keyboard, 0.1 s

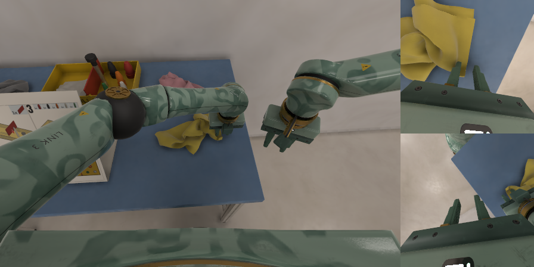R 203 432 242, 0 100 -1, -93 1 36, 33. L 83 569 373, -2 99 14, 100 1 6, 29. Base. Head 0 57. Camera 593, 0 84 54, 100 0 0

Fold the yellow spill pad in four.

L> r2
